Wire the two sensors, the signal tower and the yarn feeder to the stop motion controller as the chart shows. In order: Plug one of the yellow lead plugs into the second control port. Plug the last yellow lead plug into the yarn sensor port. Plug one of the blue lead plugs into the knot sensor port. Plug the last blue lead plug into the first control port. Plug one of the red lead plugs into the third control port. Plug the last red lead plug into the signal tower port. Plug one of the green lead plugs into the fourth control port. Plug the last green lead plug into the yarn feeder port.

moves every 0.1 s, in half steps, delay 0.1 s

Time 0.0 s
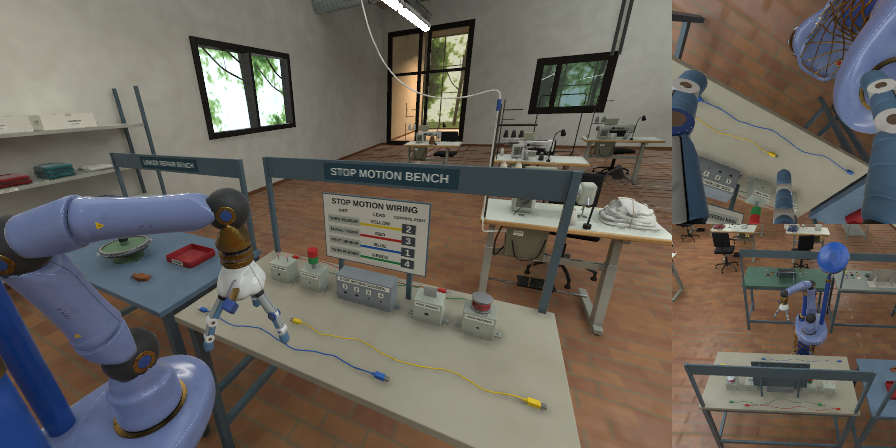C522 R451603372501600500409501541142t500418647i571541647m429541647e371545355

hold
R500494500
R500480500e500482500
R500464500e500464500
R500458500e500456500
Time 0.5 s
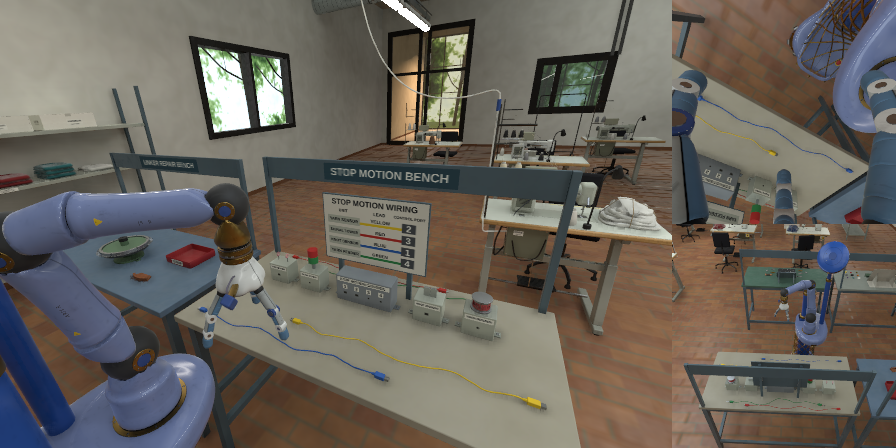C522 R451599372501600500409501541142t500418647i571541647m429541647e371544355

R500462500e500458500
R500474500e500468500
hold
R500498500
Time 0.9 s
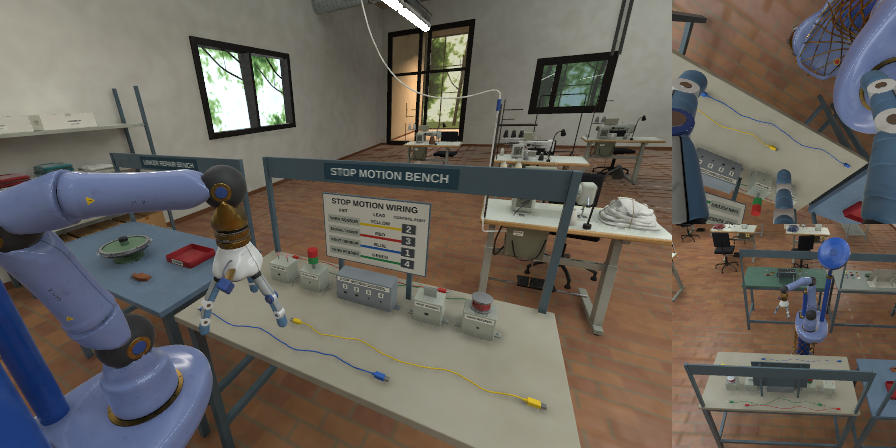C522 R451593372501600500409501541142t500418647i571541647m429541647e371535355

hold
hold
hold
B500498500
B501492500
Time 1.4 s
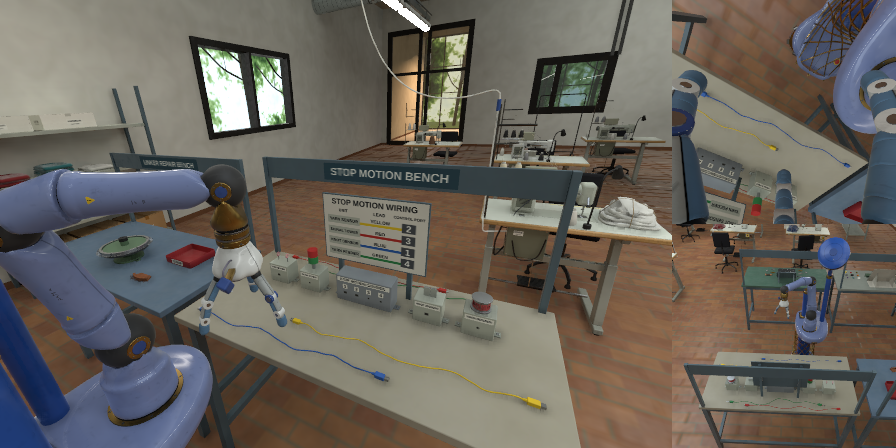C522 R451593372501600500409501541142t500418647i571541647m429541647e371535355

B503482500
B504471500
B505461500
B506455500
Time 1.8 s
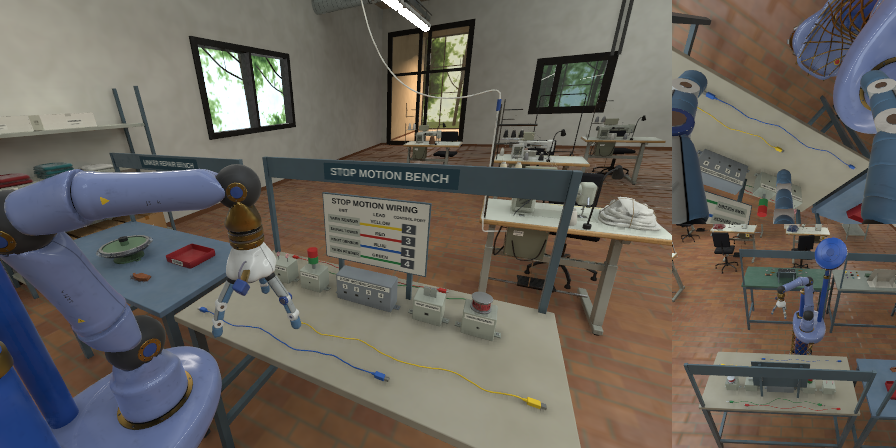C522 R461593369501600500409501541142t500418647i571541647m429541647e378535352

B507451500
B507449500
B507451500
B507455500
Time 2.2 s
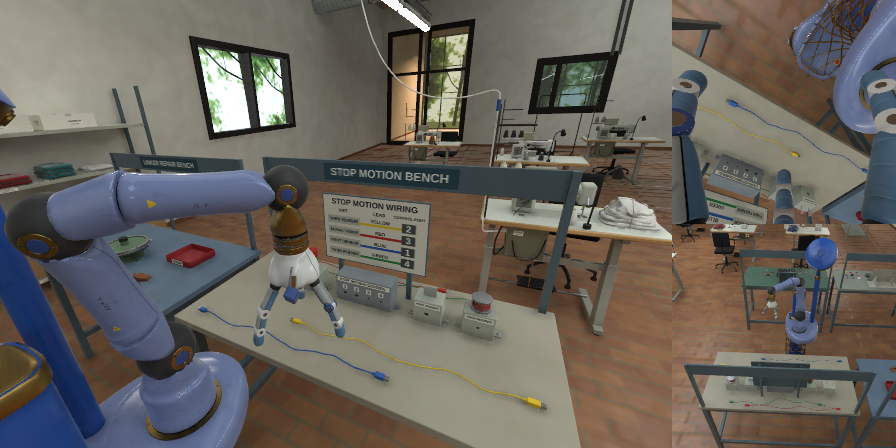C522 R481593363501600500409501541142t500418647i571541647m429541647e398535346

B506461500
B504469500
B503479500
B501490500
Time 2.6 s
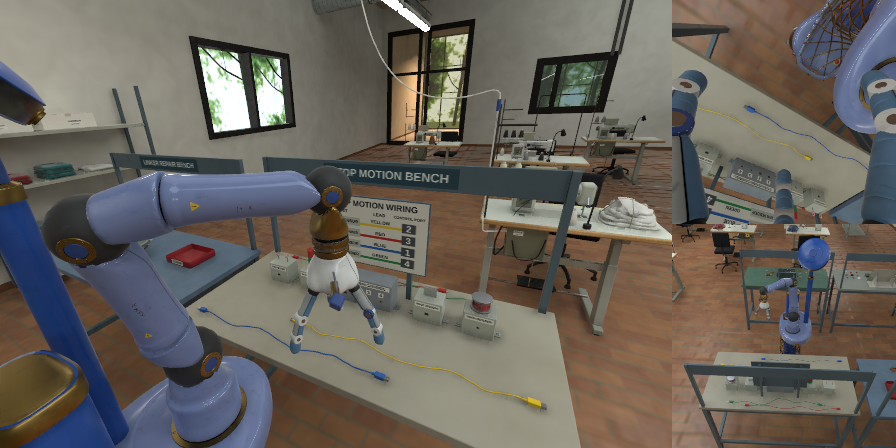C522 R496593358501600500409501541142t500418647i571541647m429541647e415535341

hold
hold
hold
hold
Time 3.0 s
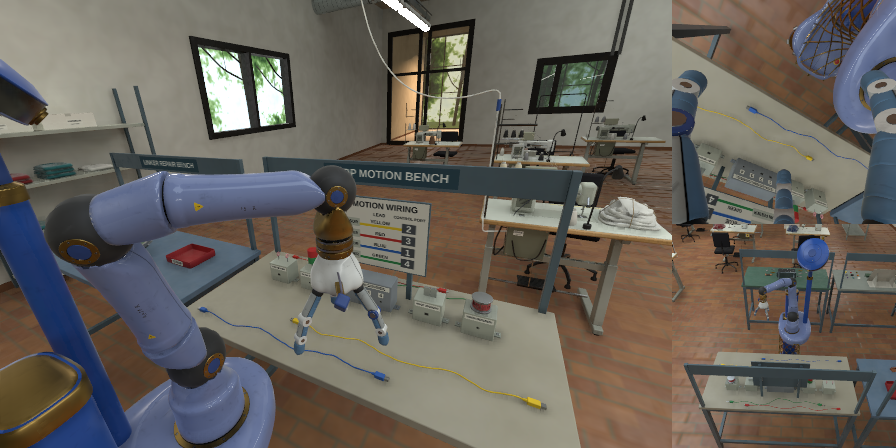C522 R497593358501600500409501541142t500418647i571541647m429541647e417535341

hold
R500500500500504500500t500502500i498499500m502499500
R502500500500510502500t500508500i493496500m507496500
R504500501497518503500t500512500i490494500m510494500
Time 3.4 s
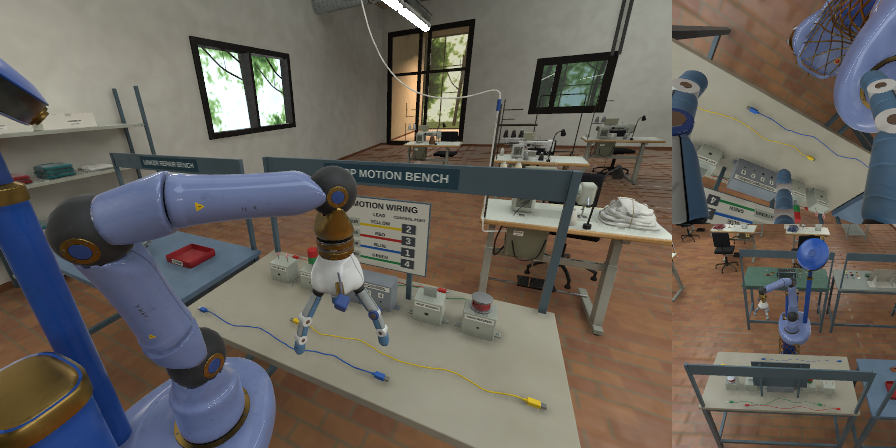C522 R497593358501600500410501543142t500419647i569540647m431540647e417535341

R504502501497524503500t500511500i491495500m509495500
R507504504497530505500t500508500i491495500m509495500
R509504504499534506500t500506500i491495500m509495500
R514506503498536508500t500505500i491495500m509495500
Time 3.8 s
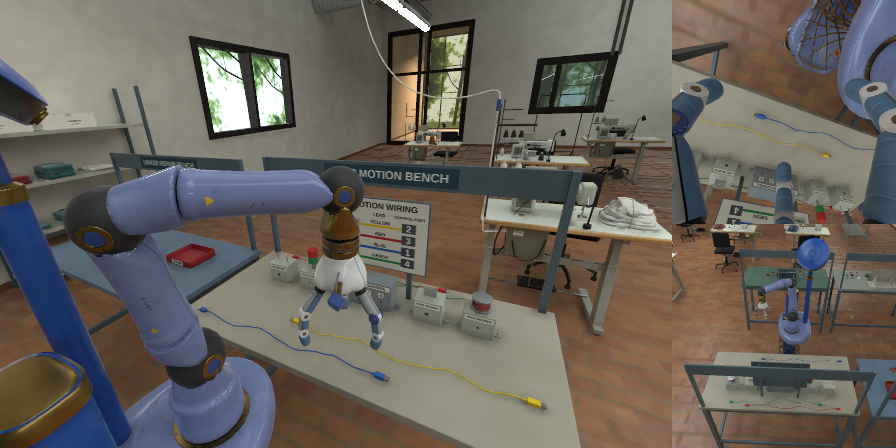C522 R498593358497600498420499560117t500433647i558533647m442533647e419534346

R516508504498536508500t500505500i491495500m509495500
R519510505499536506500t500507500i491495500m509495500
R523512508499536506500t500508500i491494500m509494500
R525514506499536506500t500508500i491494500m510494500
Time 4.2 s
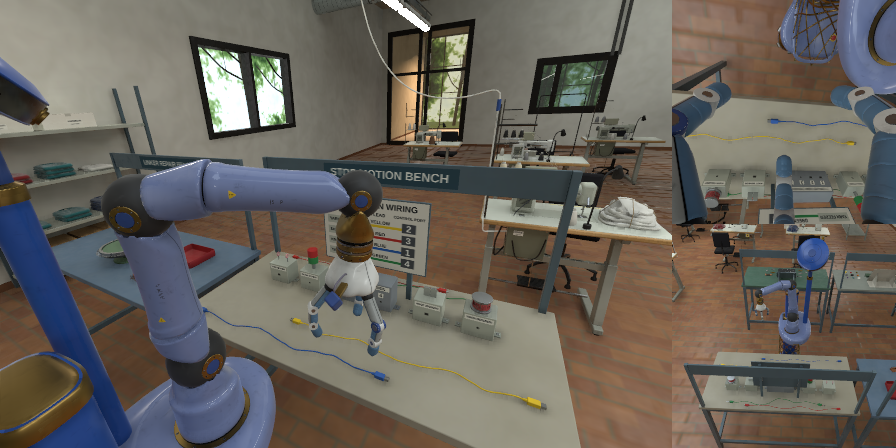C522 R502595359491600499439495579096t500440647i547527647m453527647e425532355

R527516507499534506500t500508500i490494500m510494500
R529516507500534506500t500508500i490494500m510494500
R531516508500536506500t500508500i489494500m511494500
R534518511500536506500t500509500i489494500m511494500
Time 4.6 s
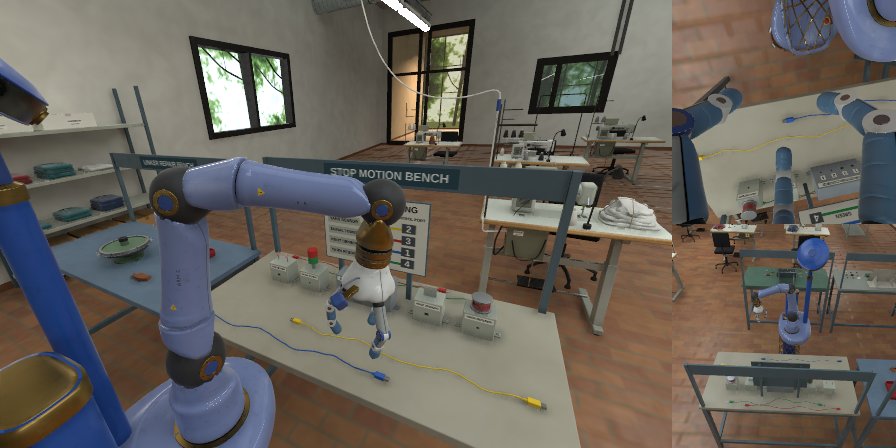C522 R508599361486599502463493593071t500450647i536520647m465520647e435532368

R534520511503536505500t500512499i489494499m511494499
R537520509503536505500t500512500i490494500m507496500
R539522510503536505500t500513500i495497500m505497500
R542524513503534505500t500512500i496498500m504498500
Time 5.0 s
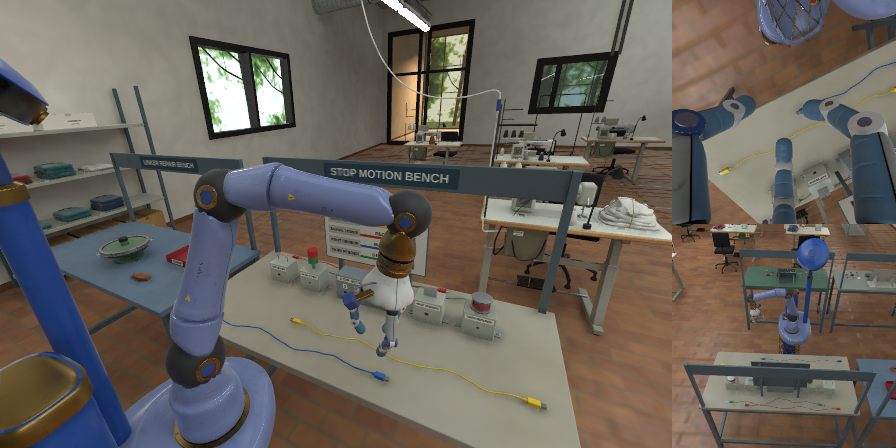C522 R516603363482598508490491599045t500464647i524513647m476514647e447536379

R542524513503534505500t500503499i495497498m505497498
R545526511505536505500t500511496i484491493m517490493
R545528511505536505500t500504500i499500500m501500500
R547528512505536503500t500507498i494497497m506497497
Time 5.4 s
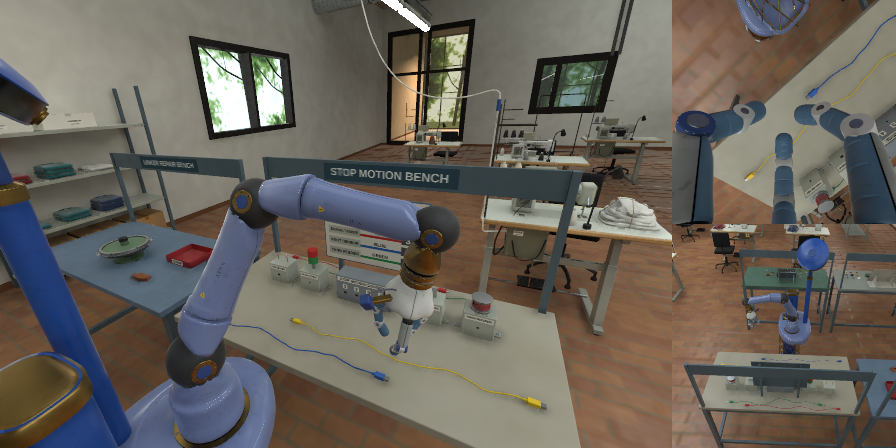C522 R525609366480597515517488598022t500475645i514508644m486508644e460542384

R547528512505536503500t500497502i508504503m492504503
R549528512505536503500t500499501i506503502
R550530513506536501500e544534507
R548530514506536501500
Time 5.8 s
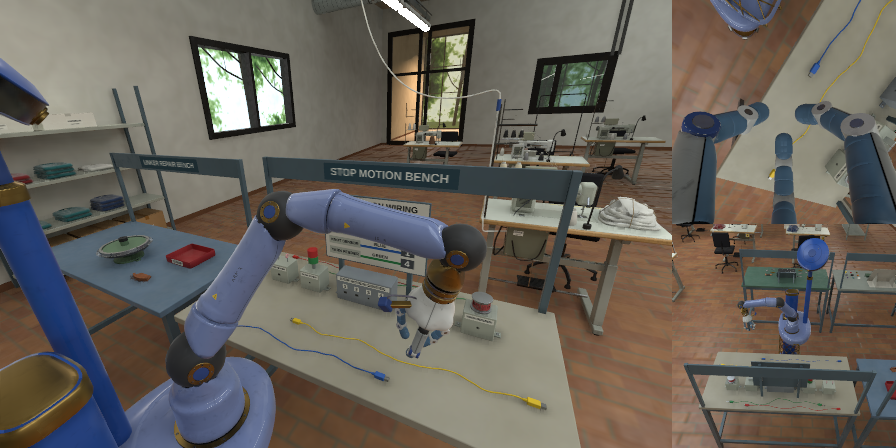C522 R536616369482595524543486589030t500475646i519511646m481511646e471549385

R548530514506536501500
R550532513506536501500
R552532513506536500500
R552530515508536500500
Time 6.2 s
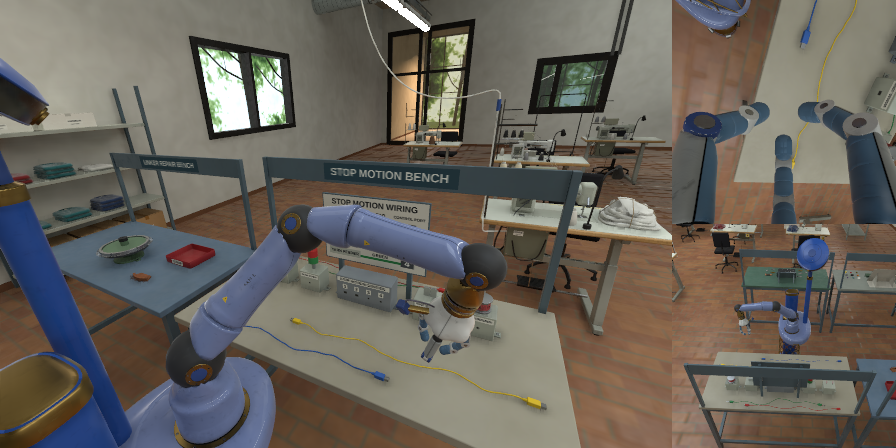C522 R546623372487594532565484574032t500476646i521512646m479511646e480557386

R552532515508536500500
R552532515506536500500
R550532514507538498500
R550532514507538498500
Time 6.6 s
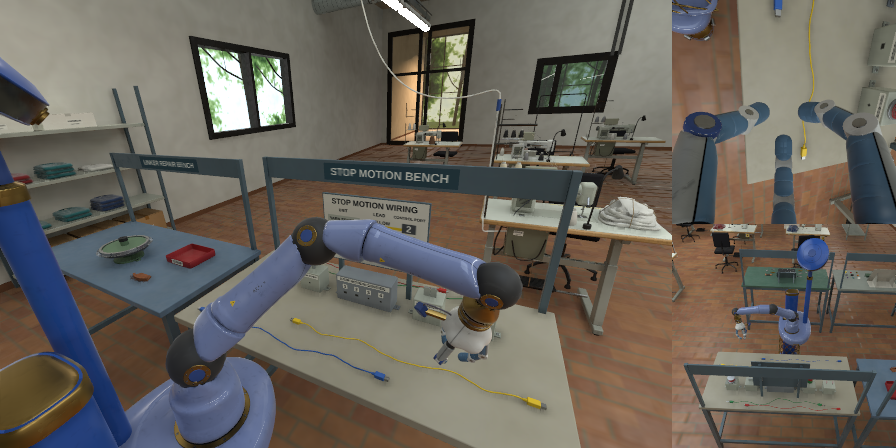C522 R558630376496592539583481553032t500476646i521512646m479512646e486563384

R550532514507536498500
R552532515507536496500e517526508
R550532514507536496500
R550532514507536496500
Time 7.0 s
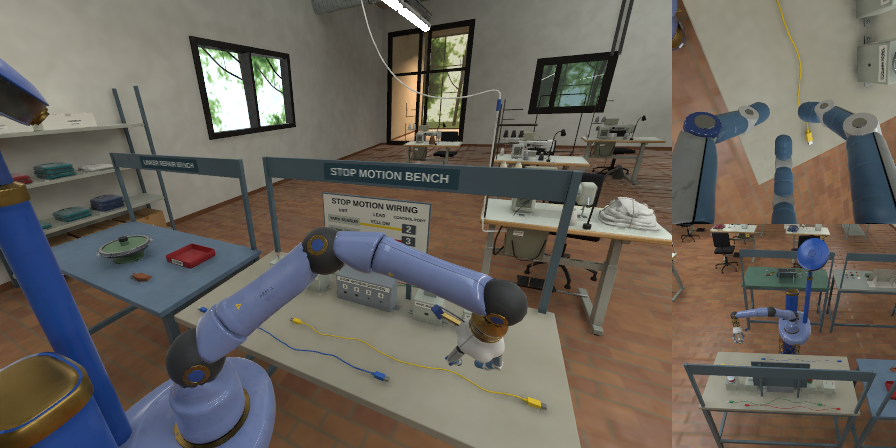C522 R569637379508590543594479527032t500476646i521512646m479512646e490569384

R548532514505536495500
R548532516505536495500
R545532517505538495500
R546530515506538493500
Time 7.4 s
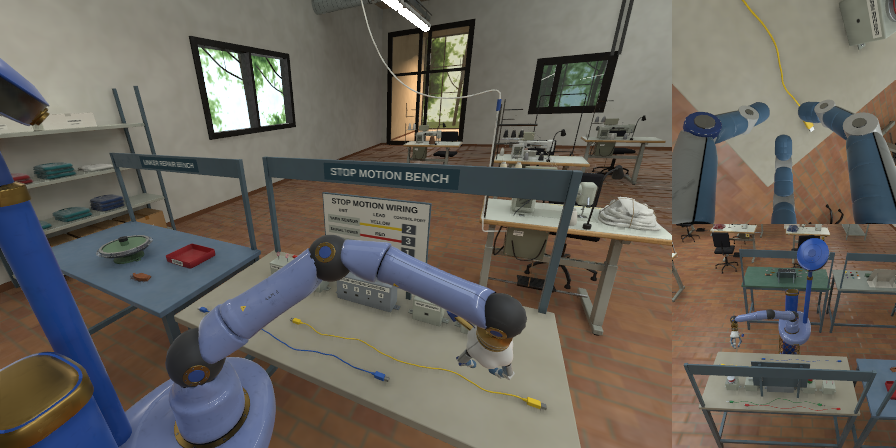C522 R580644382521587544597477500032t500476646i521512646m479512646e493574386

R544530515506536493500
R542530513506536493500
R542528515504536493500
R540528514504536493500
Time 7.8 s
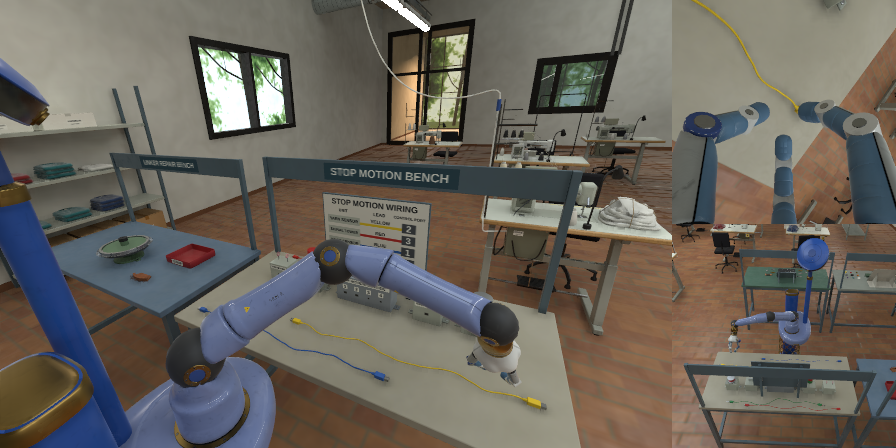C522 R590651385535585540593474473032t500476646i521512646m479512646e495578389

R538526514504536493500e501522531
R536528513504538493500
R535526515502538492500
R532524514502536492500
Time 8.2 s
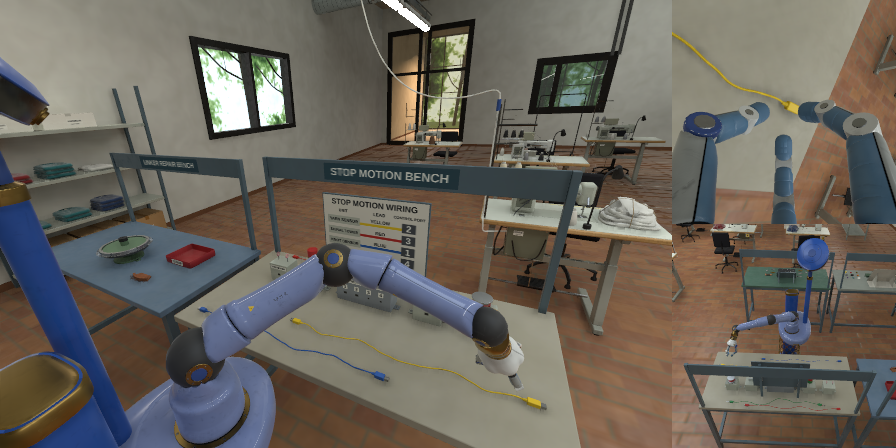C522 R598658387548582531581472448032t500476646i521512646m479511646e495583394

R530524512502536492500
R528522513500536490500
R528522513500536490500
R524520510500536492500
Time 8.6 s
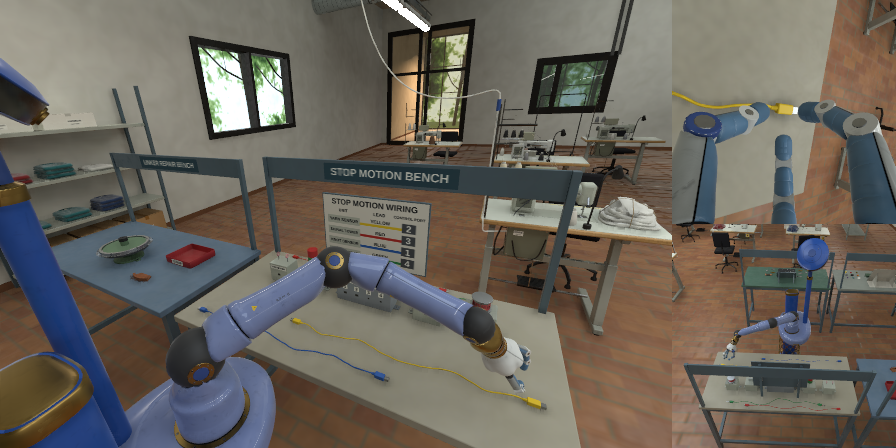C522 R605663389559579518563470428032t500476646i521512646m479511646e495588400

R522520510500538492500
R518518511498536491500
R516516510498536491500
R513514507498536491500
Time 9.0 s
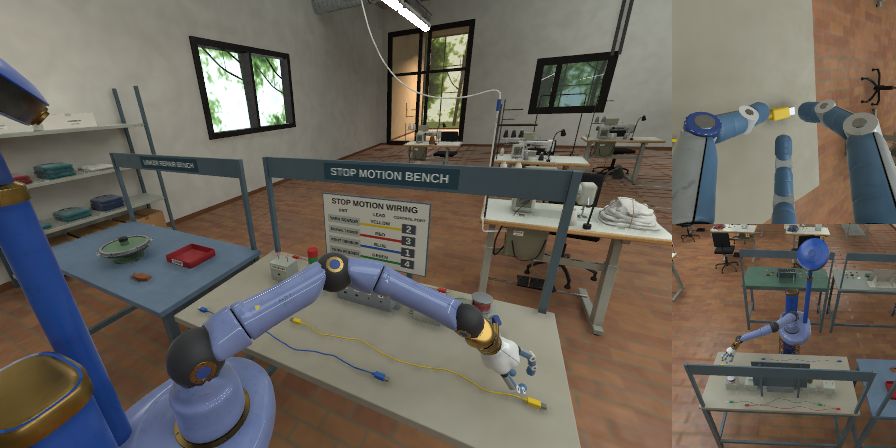C522 R610668390565576501540468414032t500476646i521512646m479511646e494595407

R511514507498536491500
R509512506498534493500
R507510506498530493500
R503506505500520494500
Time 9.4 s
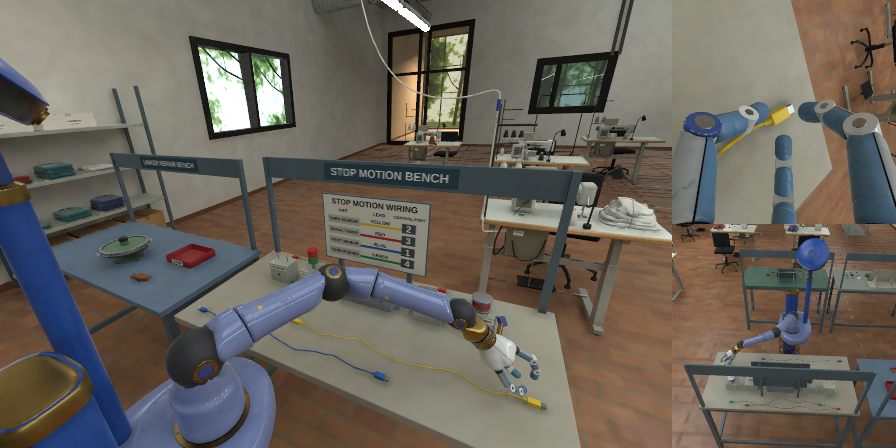C522 R612671391567573484515465407032t500476646i521512646m479511646e492606413

R499504504499512496500
R500502502499506498500
hold
hold
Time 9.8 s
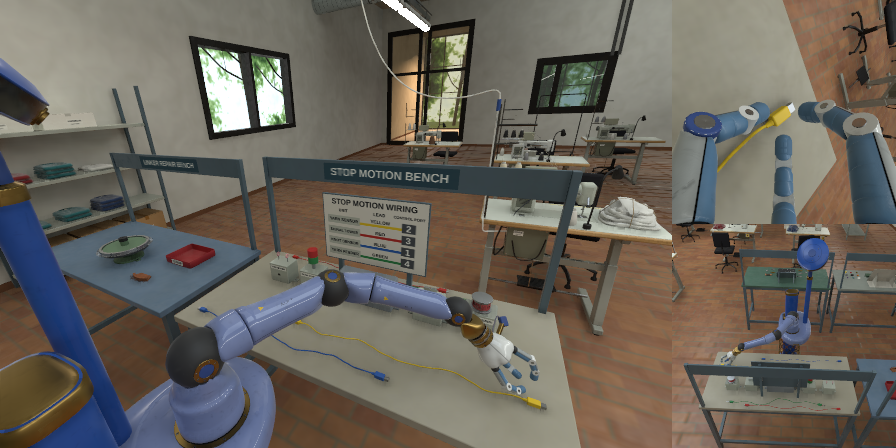C522 R612672392567571478507465407032t500476646i521512646m479511646e491612415

hold
hold
R503504495500504500500
R507510489500510500500
R511520482500516500500
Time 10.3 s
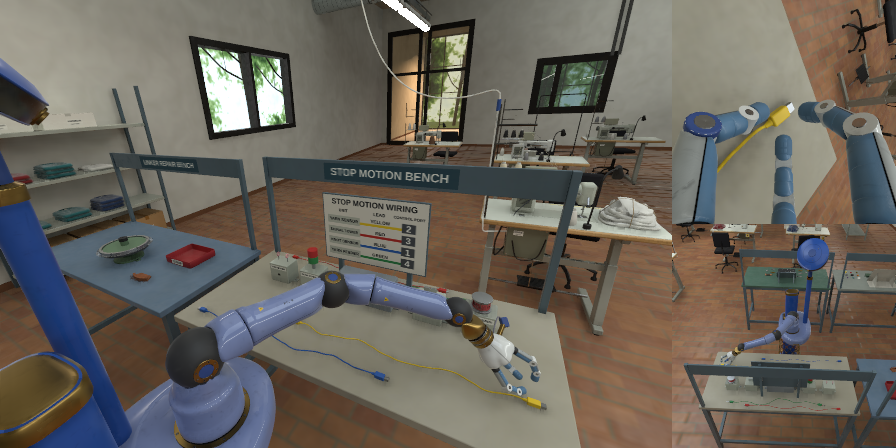C522 R613673391567571476505465407032t500476646i521512646m479511646e491613415

R514526479500520500500
R514528479500518500500
R512528486500514500500
R508526492
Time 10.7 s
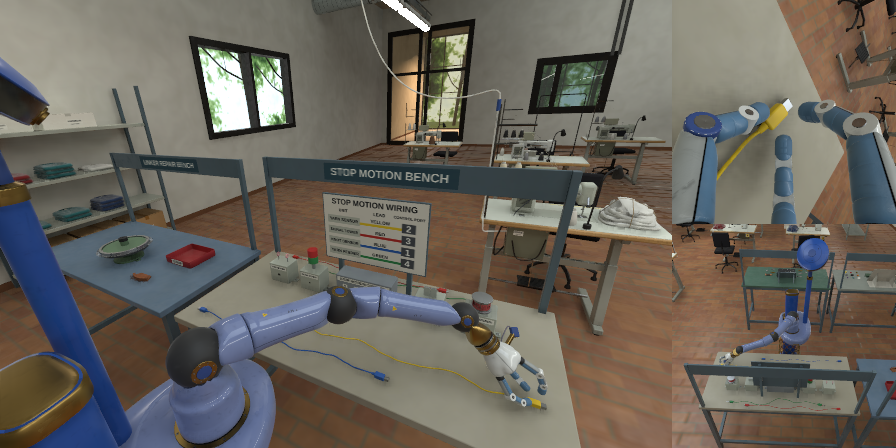C522 R615678386563571468492465407032t500476646i521512646m479511646e495621409

R505522495
R502514499
R502508500
R500508500500500500500
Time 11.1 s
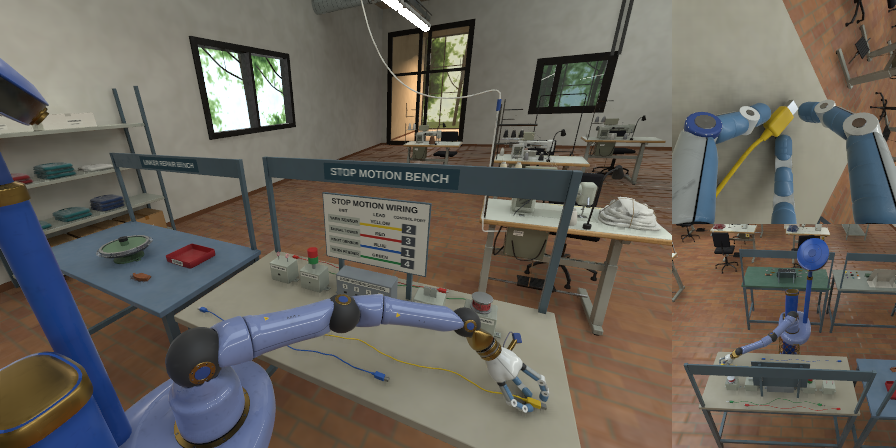C522 R616682386562571467491465407031t500478646i521512646m479512646e497625405

Rt500498501
Rt500497502
Rm499500501
Rt500499502i498499501m501499501
Rt500505501i493496500m506496500
Ri494497500m505496500
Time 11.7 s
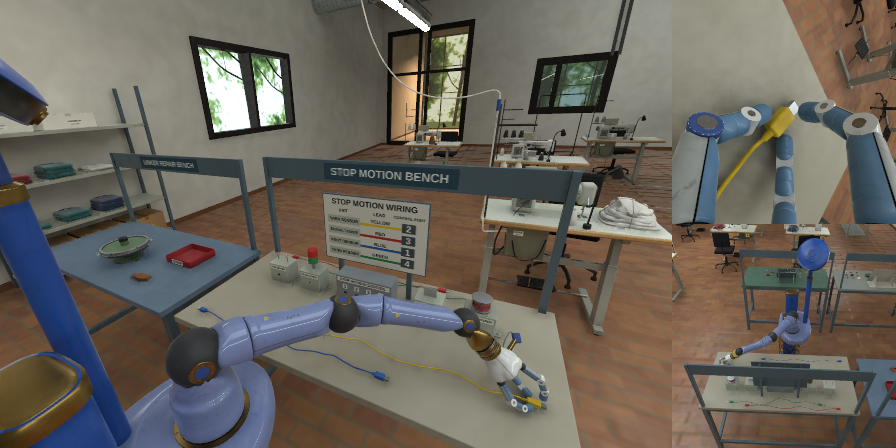C522 R616682386563571467490465407030t500479646i521512647m480512647e497625405

Rt500509497i487493494m513492494
Rt500517491i477487485m523486485
Rt500522486i472484478m529482477
Ri481489485m525481480
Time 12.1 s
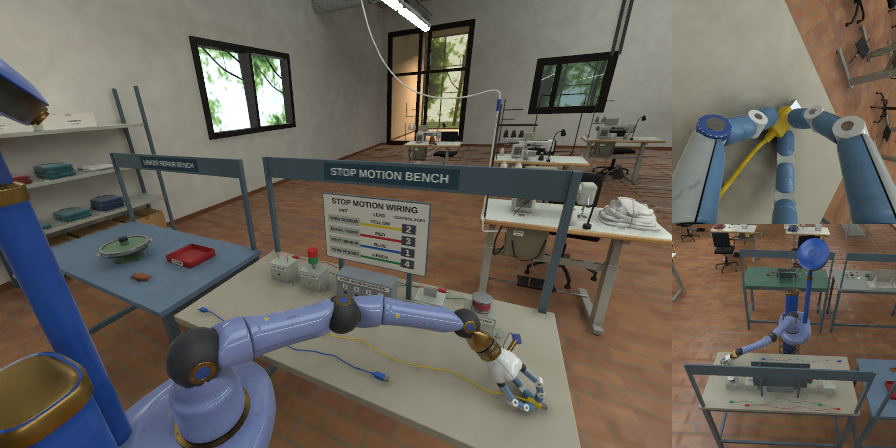C522 R616683386562571467490465407010t500485645i507504642m488510645e497625405

Ri485491490
Ri488493492m526480479
Ri488493493
R500502500m525480479
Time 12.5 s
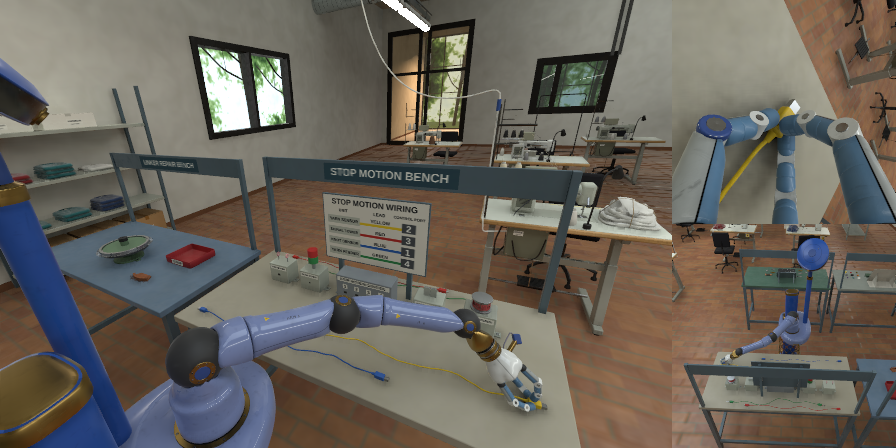C522 R616682386563570467490465407006t500486644i503502639m488510645e497625405

hold
Re500488498
Ri489494493m525479478e503480497
R500502498e506480493
R500498500
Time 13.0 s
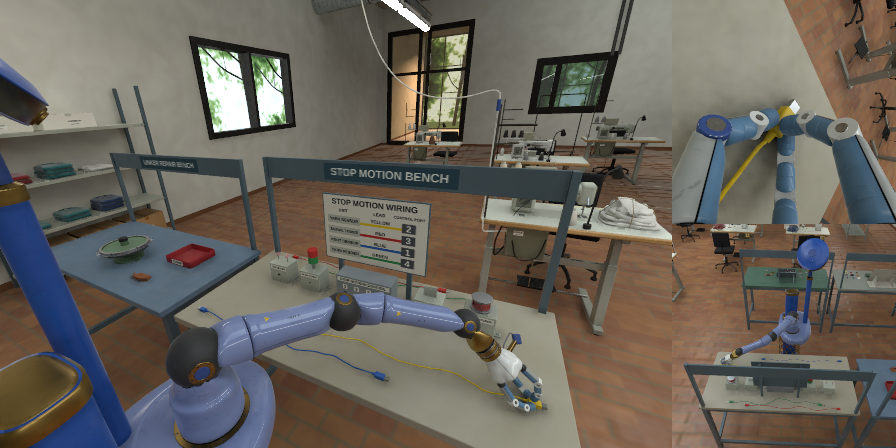C522 R616682386563570467490465407006t500486644i503502639m487510645e497623405

R500492500500500500500t500521487i490494494m525478478
R499482504499496498500
R498472510496490493500t500515492i497498500m518480485
R493468519495484486500t499514492i498499500m516480486
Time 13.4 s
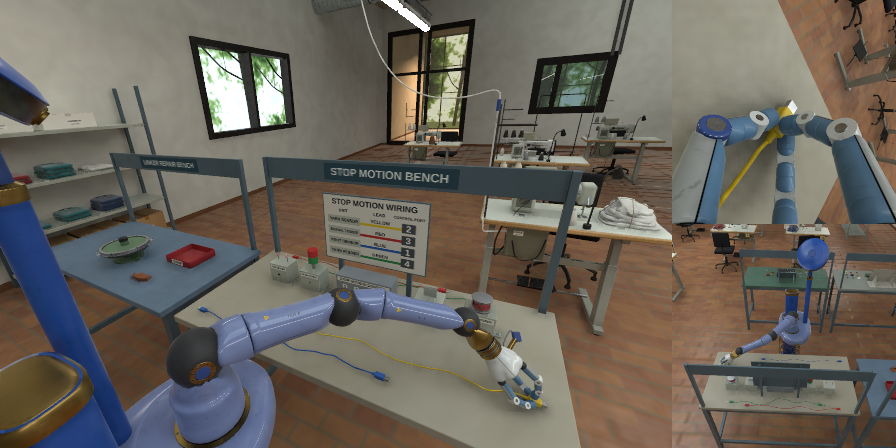C522 R617680386565569468492464407006t500486644i503502639m487510645e497620406

R488468524494480482500
R478472530493478480500i499500500
R471476534491476479500
R459482539493476480500t499516491m517480485
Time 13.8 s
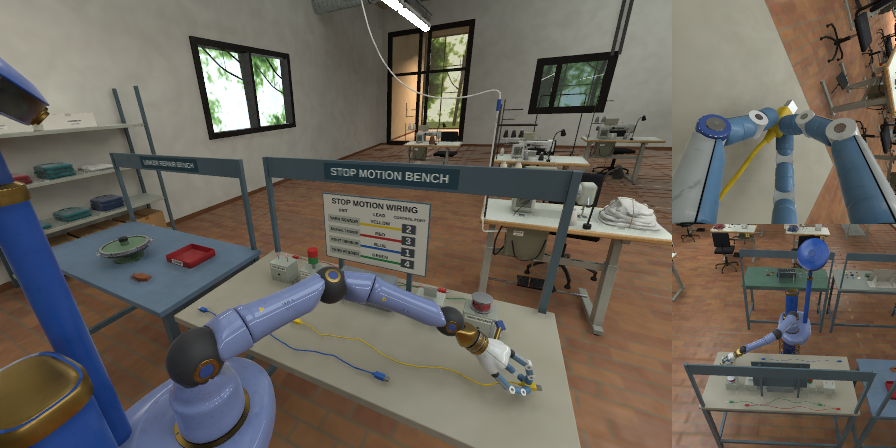C522 R614673392578558476501460408007t500485645i503502640m487509645e490610416

R448482545493476480500t499517490i498500499m518479483e488382474
R439480555495474480500t499520489i495498498m521478481e490398465
R435482562497472481500t499522487i492496496m524477478e485426476
R430484567499472481500t499523485i491495494m525476476
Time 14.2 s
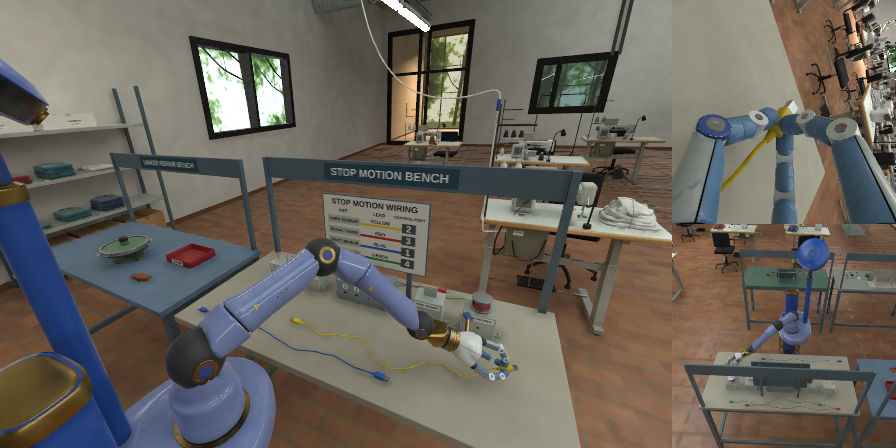C522 R602668403589544489511455412007t500485645i503502640m487509645e487588413

R426488566500472484500t499523485i492496494
R423492561501474486500t499523485i492496495
R421492561503476488500
R423494559502478490500
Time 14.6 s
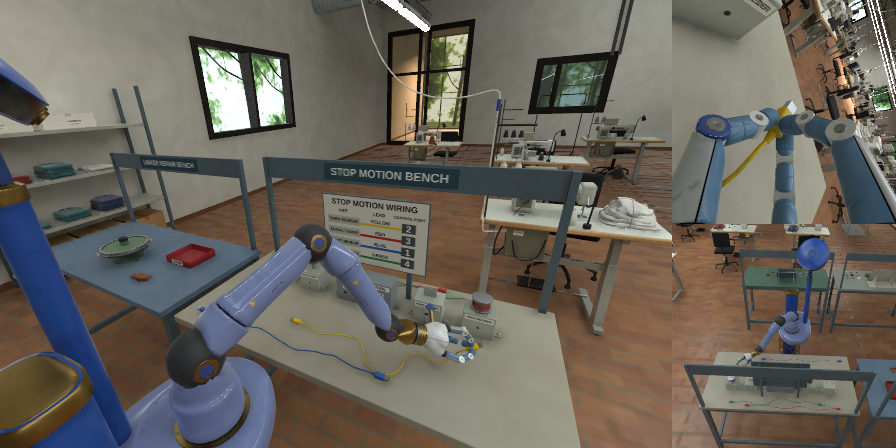C522 R585665418594533507523453415006t500486644i503502640m487509645e481578413

R423496559502478492500t499523486i494496496m525475476
R421496559501478494500
R420498558501478496500e468488523
R420500558500476498500
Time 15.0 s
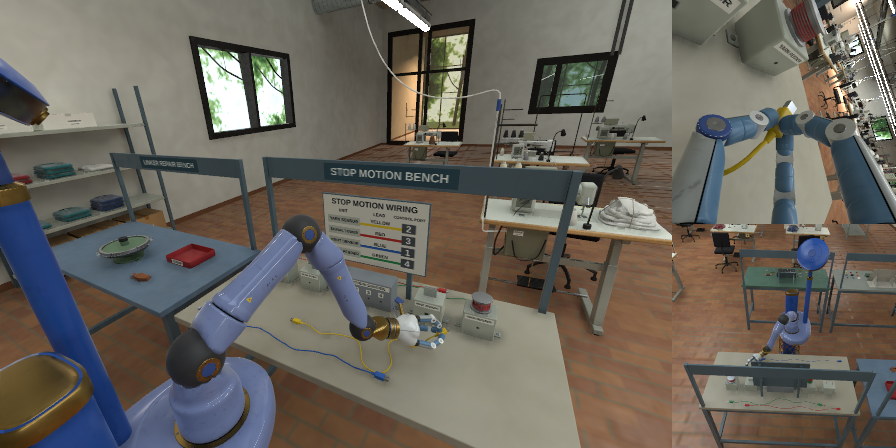C522 R567664432593528524535452419006t500486645i503502640m487509645e475573416

R419502560500476498500t499522486i495497497m525474475
R420502558500478500500
R420502556500478502500
R420504556499476504500
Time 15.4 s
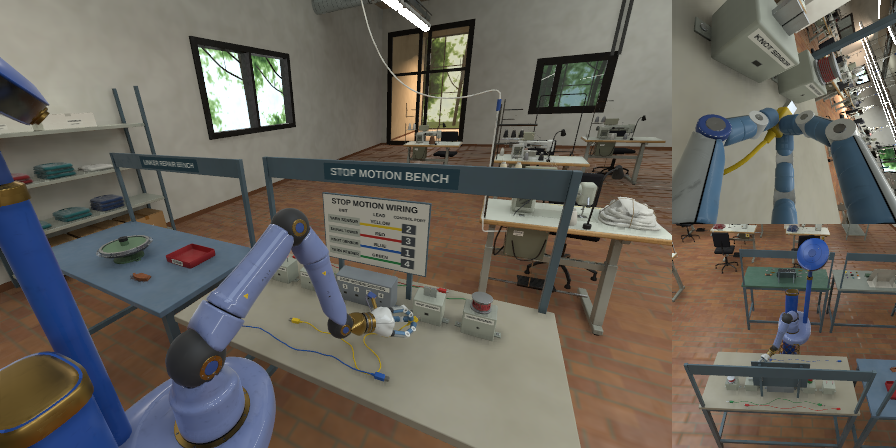C522 R548664445588527539548452427006t500486645i503502640m487508645e468570420

R420504556499476506500t499522486i496497498m524474476
R422504555496476507500
R421506554494474509500e465484508
R423508553493474511500
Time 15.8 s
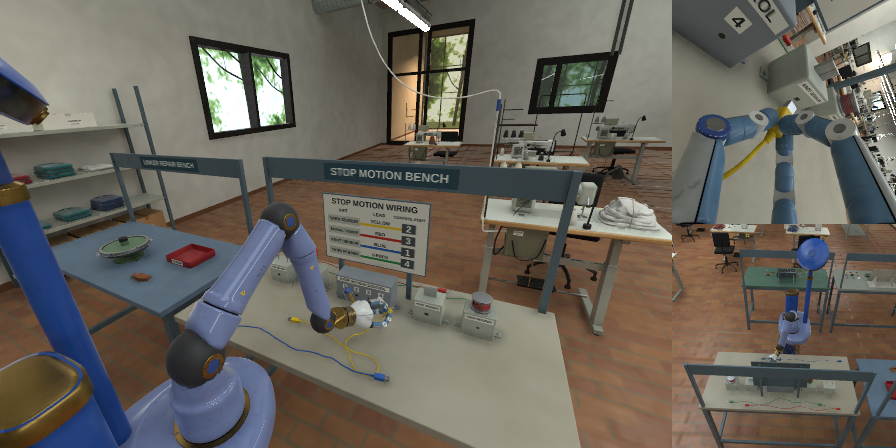C522 R530665458578532554562453438006t500486645i503502640m487508645e461566422

R426508550491472510500t499520488i501500501m521475479
R433510545489472512500t499517491i504501503m518478483
R438512542486470513500t499520488i501500501m522477479
R448512534486470515500t499524485i497497498m525475476
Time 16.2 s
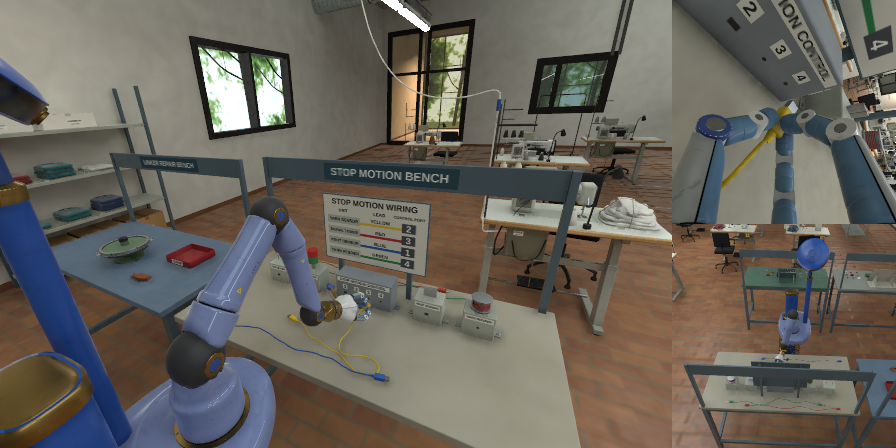C522 R514667469563542565577454455008t500486645i505502642m487508645e455562422

R459514525484472515500t499525484i493496495m526475475
R471512516484474513500t499523485m525475475
R481510510485476511500t499522486m523475477
R491508504490482508500t499522487i494497497
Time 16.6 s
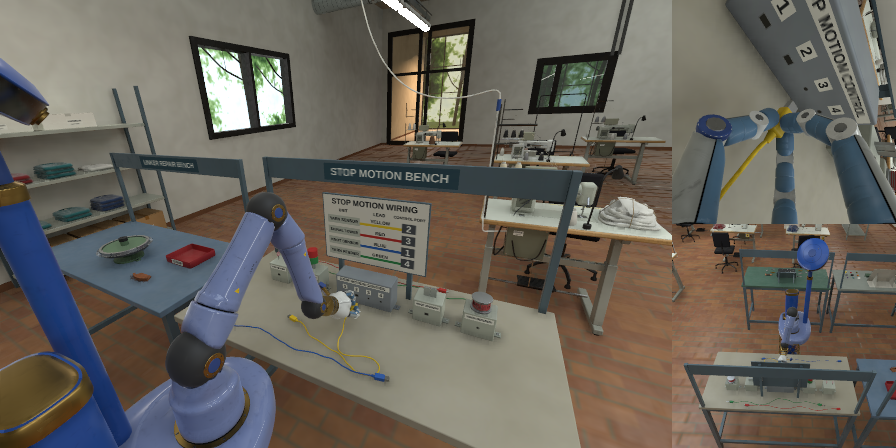C522 R505670474545555571588458477007t500486644i505502641m487509645e455558418

R496506501493490504500t498522486i495497497
R500502500t498519488i499500499m520476480
Rt498515491i503502502m516480485
Rt498516491m517479485
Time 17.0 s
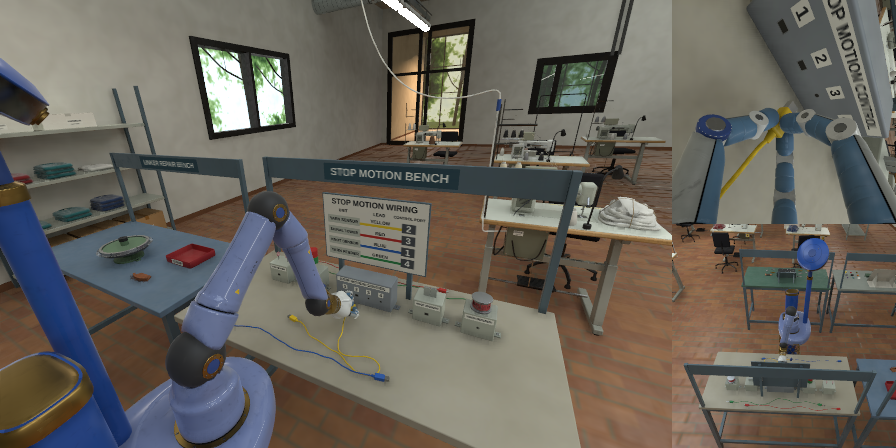C522 R504671475539559571590459485007t500486644i505502641m487509645e457557416

R500500500500498500500t498518490m518479483
Rt498518489
Rt499510495i496498496m512487491
Rt499510495m511487492
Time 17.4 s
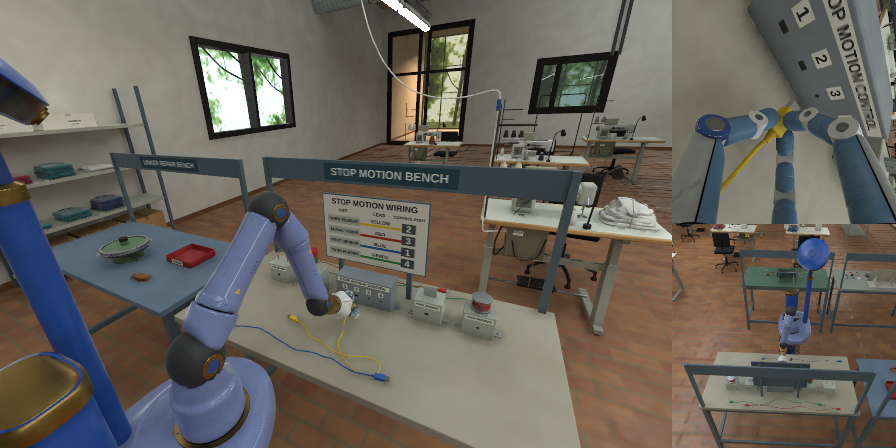C522 R504671475538559571590459485009t500486644i507504643m487509645e457557416

R500500508500500502500t499511495i499500499m511485491
R502502517497502503500t499514493i498499499m514482489
R505506528495502503500t499517491i496498498m517481486
R507510539493502504500t499517491
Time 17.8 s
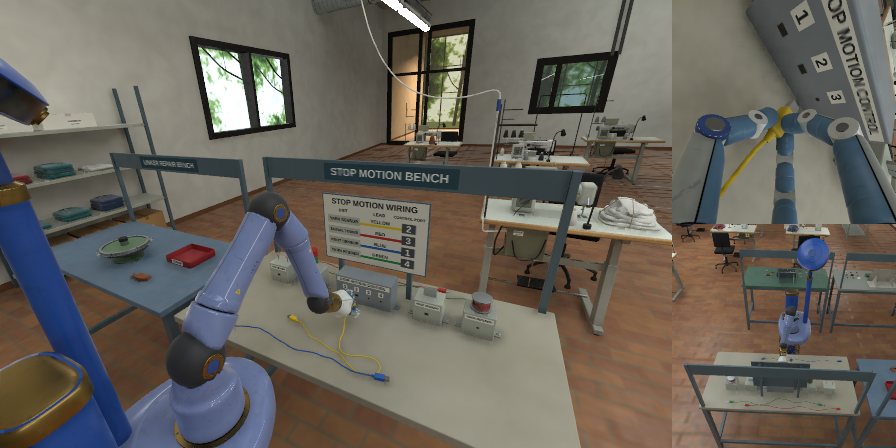C522 R504672477538560570591460485008t500485645i505503641m487509645e457557416

R506512543490502506500t499517491m517481486
R506508541490502506500t499518490i496497497m518480484
R505504530t499520488i493496496m521478482
R501504519498500501500t499522486i491494494m524477479
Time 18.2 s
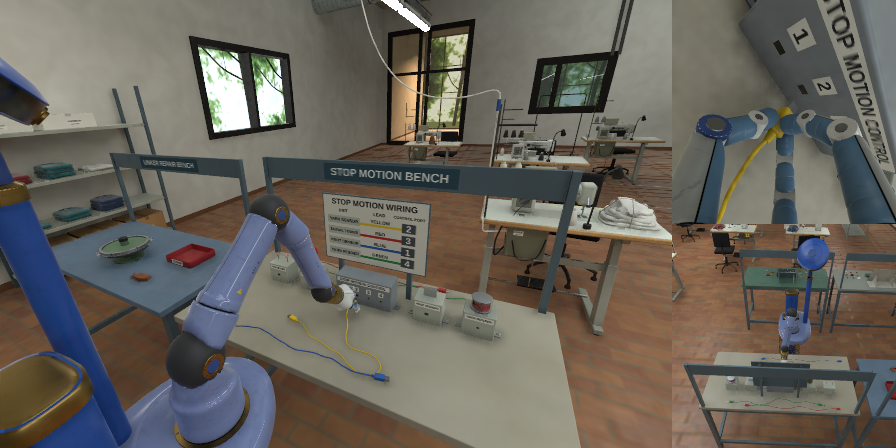C522 R506674486536566566592463487007t500486645i504502640m487509645e456560419

R500502508t499521488i494496496m522478481
Rt499517490i500499500m517480485
R500498500t499517490
Rt499517490
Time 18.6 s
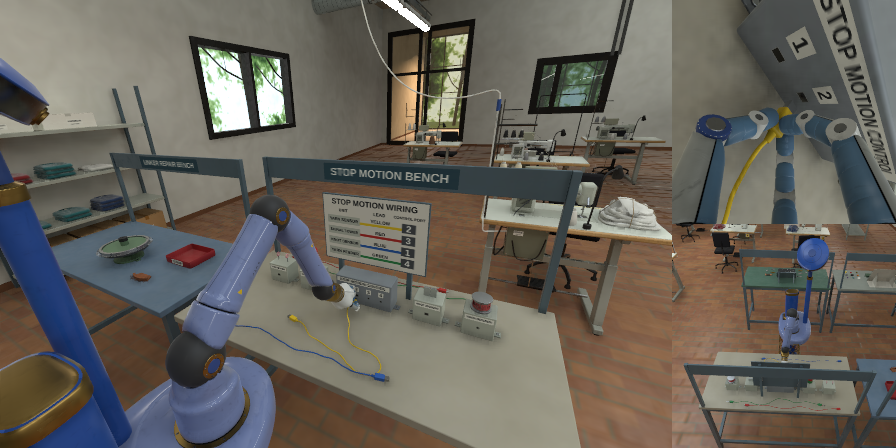C522 R506675487536567565592463487007t500486645i503502640m487509645e456561420

Rt499517490m517479485
R500496502506502500500t499517490i500499500
R499494504511502499500t499518490
R500494506511502497500t499518490i501500501
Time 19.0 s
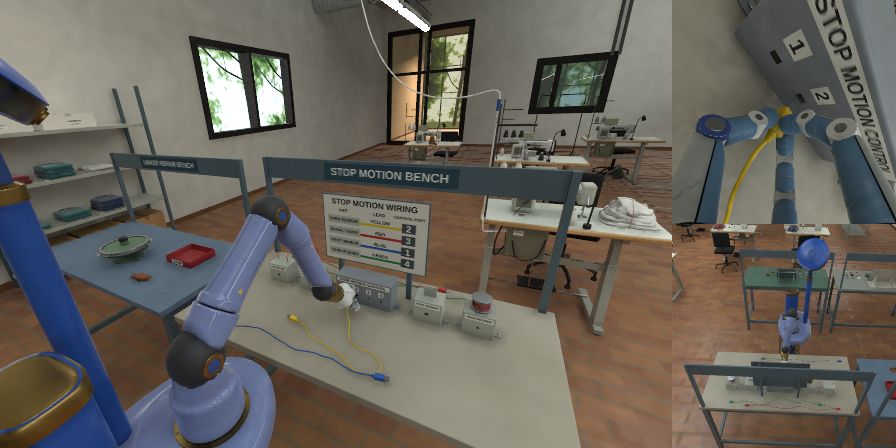C522 R506674488537564567592463485007t500486645i504502640m487509645e456561420

R502494507511502497500t499518490
R504496507t499518490e498506508
R506500510t499518490e498506508
R505500512t499518490e501506504
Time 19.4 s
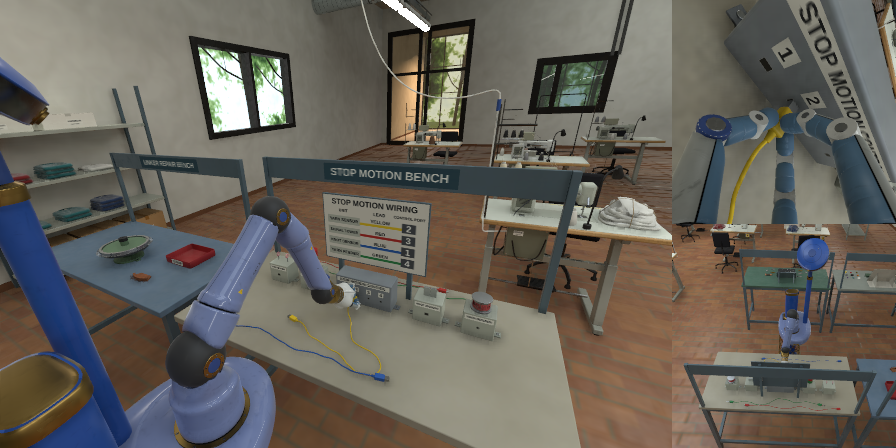C522 R506673490538560570591463482007t500486645i505502641m487509645e456562421

R505500512t499518489i491496493m519480484e501504502
R507498512t499519488i494497495m520478482e501504502
R507500512t499522486i492496494m522477479e501504502
Rt499524485i491495494m525476477e501504502
